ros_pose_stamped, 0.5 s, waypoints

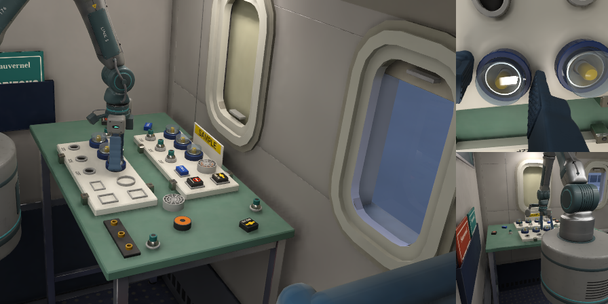R 455 18 39, 0 0 -100, 39 92 0, 64. Base. Camera -18 -1403 755, 47 78 -41, 88 -47 9
pose: {position: {x: 0.4548, y: 0.0177, z: 0.0391}, orientation: {x: 0.200, y: 0.980, z: 0.001, w: 0.000}}
gripper: {position: 0.0638}
base: {forward: 0.0000, left: 0.0000, turn_left: 0.000}

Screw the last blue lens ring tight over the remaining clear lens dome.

pose: {position: {x: 0.4209, y: 0.0121, z: 0.0389}, orientation: {x: -0.377, y: 0.926, z: -0.001, w: 0.000}}
